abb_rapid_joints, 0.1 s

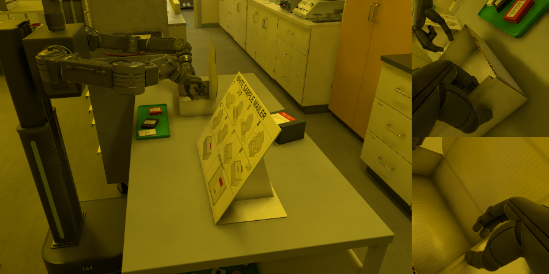R joints 91 41 -101 112 43 -51 66, 553 -61 89, 19 8 -98, 89 41 21, 27, tips 12 20 104, 20 60 105, 5 59 105, -8 34 56, -18 33 50. L joints 64 46 -66 86 106 -66 -63, 537 148 47, 10 -9 -99, 3 100 -9, 3, tips 12 -27 103, 19 -43 104, 5 -43 103, -8 -36 47, -18 -35 44. Torso joints 694. Base. Camera 404 -1366 621, 12 86 -49, 99 -15 -2
T_ROB_R: MoveAbsJ [91.4,40.8,-101.4,111.8,42.6,-51.2,66.0], vmax, fine, tool0;
T_ROB_R: g_MoveTo 27.0;
T_ROB_R: Set_thumb [12.1,20.0,104.3];
T_ROB_R: Set_index [20.0,59.9,105.0];
T_ROB_R: Set_middle [5.4,59.3,105.1];
T_ROB_R: Set_ring [-8.1,33.9,55.7];
T_ROB_R: Set_little [-18.1,32.7,49.9];
T_ROB_L: MoveAbsJ [64.4,45.6,-66.2,86.3,105.7,-66.4,-63.4], vmax, fine, tool0;
T_ROB_L: g_MoveTo 3.1;
T_ROB_L: Set_thumb [11.5,-27.0,102.7];
T_ROB_L: Set_index [18.7,-42.5,104.0];
T_ROB_L: Set_middle [4.9,-42.9,103.2];
T_ROB_L: Set_ring [-8.2,-35.9,46.6];
T_ROB_L: Set_little [-17.8,-34.7,44.1];
Set_torso [694.1];
Set_base [0.0,0.0,0.0];

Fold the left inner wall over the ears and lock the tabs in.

T_ROB_R: MoveAbsJ [90.4,40.6,-101.7,111.2,41.4,-50.5,66.4], vmax, fine, tool0;
T_ROB_R: g_MoveTo 37.1;
T_ROB_R: Set_thumb [13.1,10.0,105.2];
T_ROB_R: Set_index [20.0,60.0,105.0];
T_ROB_R: Set_middle [5.4,59.5,105.1];
T_ROB_R: Set_ring [-8.2,34.3,55.4];
T_ROB_R: Set_little [-17.6,32.8,49.1];
T_ROB_L: MoveAbsJ [64.8,44.5,-67.5,85.4,103.7,-66.6,-62.3], vmax, fine, tool0;
T_ROB_L: g_MoveTo 0.3;
T_ROB_L: Set_thumb [17.0,-58.5,86.2];
T_ROB_L: Set_index [15.6,-28.4,96.0];
T_ROB_L: Set_middle [3.9,-29.5,95.2];
T_ROB_L: Set_ring [-8.3,-35.9,48.4];
T_ROB_L: Set_little [-17.4,-34.8,44.0];
Set_torso [693.0];
